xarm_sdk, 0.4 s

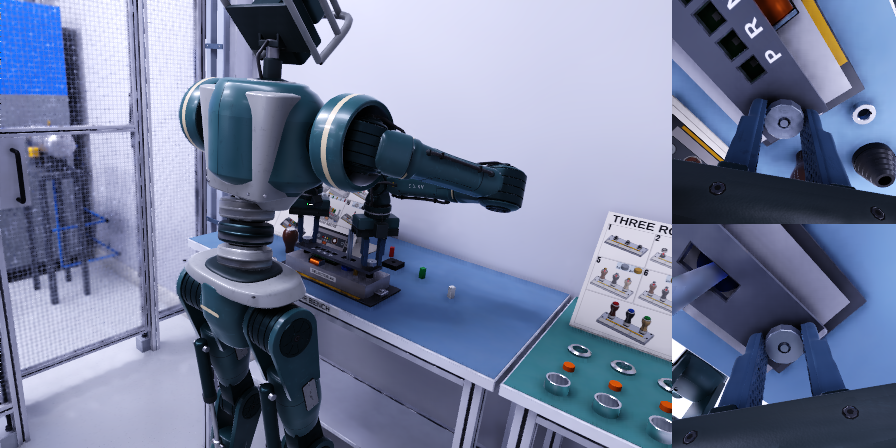R 288 -118 88, 0 1 -100, 85 -52 0, 29. L 284 106 86, 0 0 -100, -67 74 0, 29. Base. Camera -655 -759 540, 74 60 -30, 65 -76 8
right.set_servo_cartesian([287.8, -117.7, 88.0, -179.8, -0.5, 58.4])
right.set_gripper_position(223)
left.set_servo_cartesian([283.5, 105.7, 86.0, -180.0, 0.2, -137.8])
left.set_gripper_position(222)
base.move(0.0, 0.0, 0.0)

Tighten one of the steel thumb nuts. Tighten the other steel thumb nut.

right.set_servo_cartesian([286.2, -117.6, 88.9, -179.6, 0.0, 9.2])
right.set_gripper_position(147)
left.set_servo_cartesian([281.6, 105.5, 85.9, -179.9, 0.3, -187.5])
left.set_gripper_position(146)
base.move(-0.1, 0.0, 0.0)
